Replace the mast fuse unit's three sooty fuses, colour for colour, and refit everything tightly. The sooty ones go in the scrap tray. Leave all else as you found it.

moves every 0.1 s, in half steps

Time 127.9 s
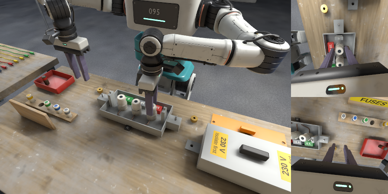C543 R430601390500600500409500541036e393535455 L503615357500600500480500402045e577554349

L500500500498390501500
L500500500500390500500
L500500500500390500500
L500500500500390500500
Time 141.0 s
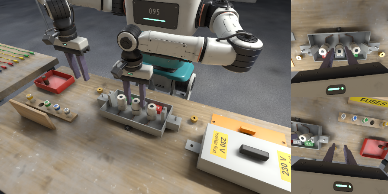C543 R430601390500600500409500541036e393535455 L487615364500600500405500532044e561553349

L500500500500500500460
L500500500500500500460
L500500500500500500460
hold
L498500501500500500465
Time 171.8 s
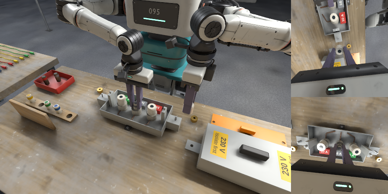C543 R487618364500600500409500541020e430539412 L533599344500600500545500589034e605548356

R500500500500500500500
hold
R500498500
R500482500
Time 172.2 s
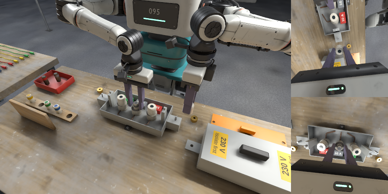C543 R487618364500600500409500541036e430539412 L533599344500600500545500589034e605548356

R500462500
R495438503
R483422507 L497500502
R451438523 L476500511
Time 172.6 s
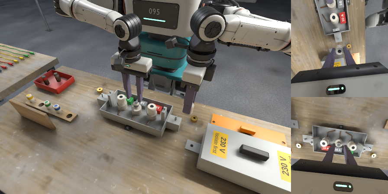C543 R485605365500600500409500541036e428533414 L532599344500600500545500589034e605548356

R416468539e430478552 L450500522
R395488546e418488566 L417500536
R393496547 L396500548
R394500549 L387500551
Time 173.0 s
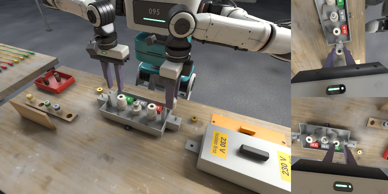C543 R465601374500600499409501541036e411531427 L516599351501600500545500589034e589547351

R393500550 L387500551
R393500550 L394502549
R393500550e446508586 L405502543
R394500549e455508586 L430500531
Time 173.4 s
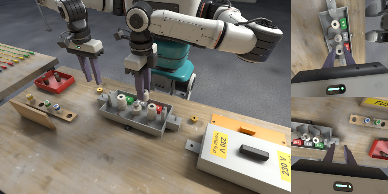C543 R444601384501600499409501541036e397534446 L495600361501600500545500589034e565545349

R395500546e461516585 L456500520
R403502544e470516577 L480500509
R415500540e479512568
R436500530
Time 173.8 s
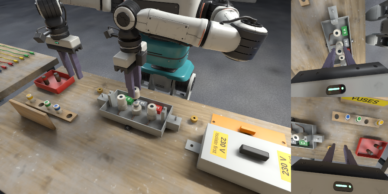C543 R420601395501600500409501541036e390537464 L487600365500600500545500589034e560545350

R460500518
R482500508 L500500500
R494500501
hold
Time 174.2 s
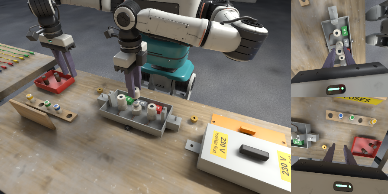C543 R414601397500600500409500541036e389538468 L487600365500600500545500589034e560545350

hold
L502524499
L502550499
L502556499
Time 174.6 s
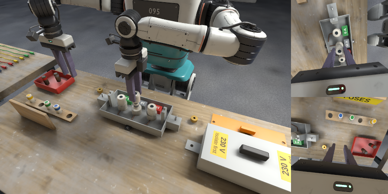C543 R414601397500600500409500541036e389538468 L487607364500600500545500589034e560547350

L500548500
L500536500
L500524500
L500512500
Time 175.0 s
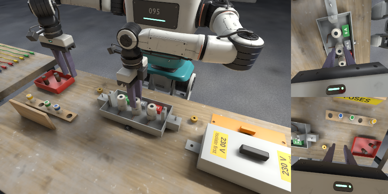C543 R414601397500600500409500541036e389538468 L487613364500600500545500589034e561551349

hold
hold
L500504500500544500500
L498502501500588500500
L498502501500604500500
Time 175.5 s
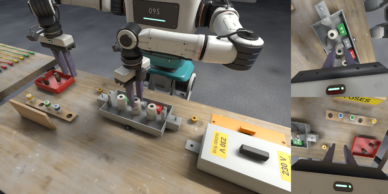C543 R415601397500600500409500541036e389538467 L487613364500600500571500571034e560552349

L498502501500604500500
L498502501500606500500
L498502501500606500500
L498502501500606500500
